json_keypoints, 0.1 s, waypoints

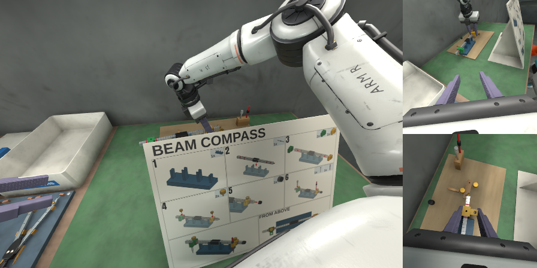R 542 -254 80, -5 -42 -91, -99 12 0, 43. L 428 228 160, 29 -76 -57, -93 -36 0, 60. Base. Head -25 42. Camera 146 -35 462, 68 -31 -67, -42 -91 0
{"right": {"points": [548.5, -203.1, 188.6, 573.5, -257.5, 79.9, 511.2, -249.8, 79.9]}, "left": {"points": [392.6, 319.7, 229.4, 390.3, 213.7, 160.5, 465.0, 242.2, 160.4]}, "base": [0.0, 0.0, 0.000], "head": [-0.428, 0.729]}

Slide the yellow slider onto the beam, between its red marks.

{"right": {"points": [548.6, -202.8, 188.8, 580.4, -258.1, 80.2, 504.2, -248.6, 80.2]}, "left": {"points": [391.7, 319.6, 230.0, 390.0, 213.3, 161.6, 464.4, 242.6, 160.9]}, "base": [-0.1, 0.0, 0.000], "head": [-0.420, 0.724]}
